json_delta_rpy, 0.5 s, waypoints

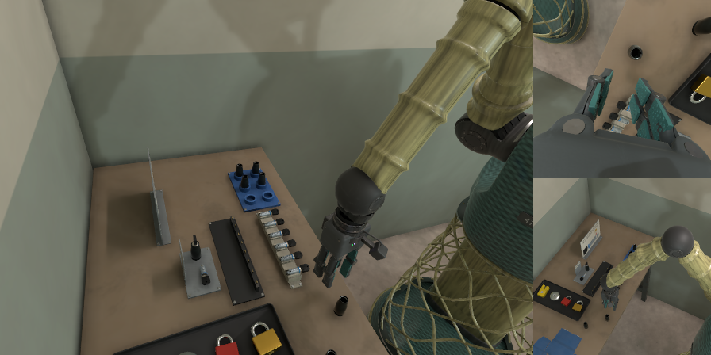R 638 -203 85, -1 -1 -100, 100 -5 -1, 40. Base. Camera 1059 39 676, -51 -60 -61, -80 59 9

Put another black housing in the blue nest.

{"arm": {"position": {"x": 5.5, "y": 52.5, "z": 0.6}, "rotation": {"roll": 0.7, "pitch": -0.2, "yaw": 1.5}, "grip": 0.35}, "base": {"forward": 0.1, "left": 0.0, "turn_left": 0.0}}
